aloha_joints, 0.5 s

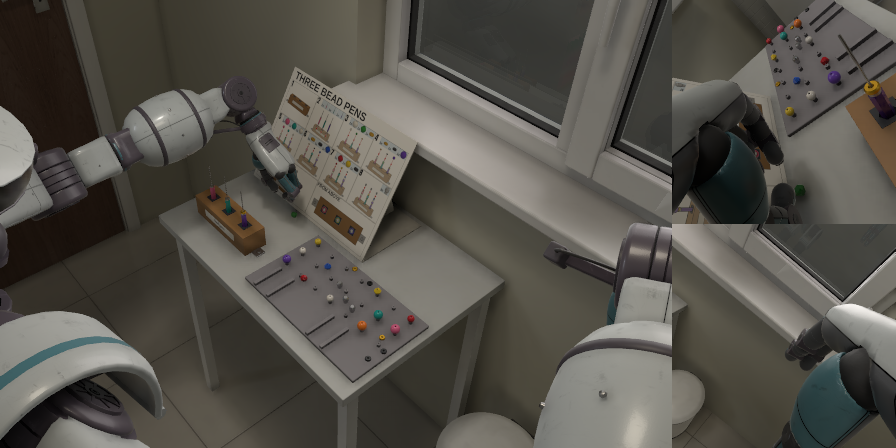R joints 62 103 -20 109 95 -65 16, 594 -582 1175, -1 0 -100, 100 0 -1, 119, tips 21 -14 152, 30 130 154, 6 130 155. L joints 82 33 -42 60 90 -82 -86, 864 254 793, 15 -6 -99, 9 99 -5, 11, tips 24 -36 133, 26 -80 135, 8 -55 93. Torso joints 417. Base. Camera -16 -640 1823, 57 47 -67, 64 -77 0
[1.439, 0.574, -0.730, 1.055, 1.571, -1.434, -1.509, 0.09, 0.024, -0.036, 0.133, 0.026, -0.080, 0.135, 0.008, -0.055, 0.093, 1.090, 1.794, -0.346, 1.909, 1.662, -1.127, 0.284, 1.00, 0.021, -0.014, 0.152, 0.030, 0.130, 0.154, 0.006, 0.130, 0.155, 0.417, 0.000, 0.000, 0.000]

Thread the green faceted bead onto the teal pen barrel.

[1.555, 0.416, -0.773, 0.699, 1.558, -1.515, -1.561, 0.09, 0.024, -0.036, 0.134, 0.026, -0.080, 0.135, 0.008, -0.055, 0.093, 1.093, 1.796, -0.349, 1.911, 1.664, -1.124, 0.284, 1.00, 0.021, -0.014, 0.152, 0.030, 0.130, 0.154, 0.006, 0.130, 0.155, 0.417, 0.000, 0.000, 0.000]
